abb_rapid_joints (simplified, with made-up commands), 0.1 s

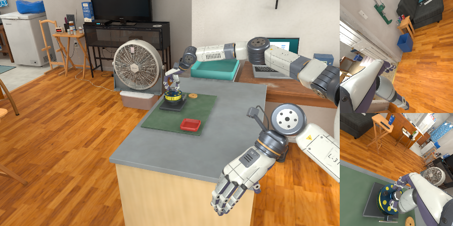R joints -44 101 24 47 95 -46 24, 444 -845 117, 0 0 -100, 57 -82 0, 30, tips 15 25 124, 24 69 125, 7 71 126, -10 40 66, -21 39 60. L joints 83 20 -63 92 49 -98 58, 623 49 219, 0 0 -100, -100 0 0, 96, tips 15 12 123, 21 -106 124, 4 -106 125, -13 -107 122, -28 -104 102. Torso joints 614. Base. Camera 941 478 729, -30 -83 -47, -93 36 -4
T_ROB_R: MoveAbsJ [-44.1,101.3,24.3,47.0,95.4,-46.2,24.2], v10, fine, tool0;
T_ROB_R: g_MoveTo 30.0;
T_ROB_R: Set_thumb [15.2,24.6,124.2];
T_ROB_R: Set_index [23.8,68.6,125.0];
T_ROB_R: Set_middle [6.6,70.6,125.5];
T_ROB_R: Set_ring [-9.5,40.2,65.8];
T_ROB_R: Set_little [-21.5,38.8,59.8];
T_ROB_L: MoveAbsJ [82.5,20.3,-62.5,92.0,48.8,-97.9,58.4], v10, fine, tool0;
T_ROB_L: g_MoveTo 96.0;
T_ROB_L: Set_thumb [15.1,12.0,123.1];
T_ROB_L: Set_index [21.1,-105.7,124.2];
T_ROB_L: Set_middle [4.0,-106.2,125.3];
T_ROB_L: Set_ring [-12.5,-106.9,121.5];
T_ROB_L: Set_little [-28.1,-104.4,102.2];
Set_torso [613.8];
Set_base [0.0,0.0,0.0];

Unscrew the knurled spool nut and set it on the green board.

T_ROB_R: MoveAbsJ [-44.9,101.2,25.1,45.5,97.3,-46.0,21.0], v100, fine, tool0;
T_ROB_R: g_MoveTo 26.4;
T_ROB_R: Set_thumb [15.2,28.6,124.2];
T_ROB_R: Set_index [23.8,65.6,125.0];
T_ROB_R: Set_middle [6.6,69.6,124.5];
T_ROB_R: Set_little [-21.2,38.8,59.0];
T_ROB_L: MoveAbsJ [82.5,20.5,-62.5,92.0,48.8,-97.8,58.4], v20, fine, tool0;
Set_base [0.1,-0.1,0.0];
